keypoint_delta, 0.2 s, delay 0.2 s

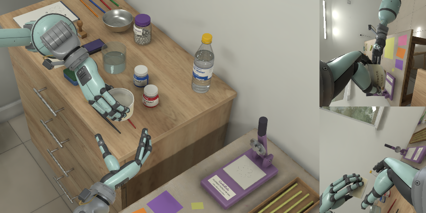R -65 878 753, -16 -31 94, 99 1 17, 96, tips 15 -12 123, 21 105 124, 4 106 125, -13 106 122. L -82 838 826, 69 71 14, -20 0 98, 67, tips 15 -8 124, 21 -89 125, 4 -91 125, -12 -89 122. Camera 1061, 2 71 70, 100 -3 0

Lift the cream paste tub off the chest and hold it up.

R494476546502503500493500499t500503501i500497501m500496500r500496500 L500500500502499486497499514t502453488i499528497m501516498r501508500
